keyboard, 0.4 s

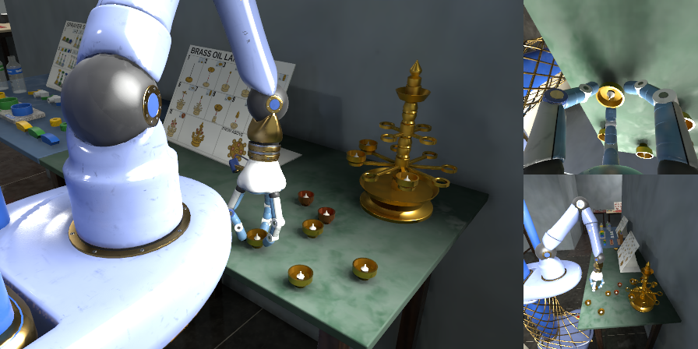R -10 472 702, -8 98 -21, 99 11 13, 42, tips 0 -29 146, 26 15 147, -25 15 147. Base. Camera 500, 0 44 90, 100 0 0

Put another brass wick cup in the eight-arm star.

> x19 thumb 0 5 -2 index -7 -5 -3 middle 8 -4 -4
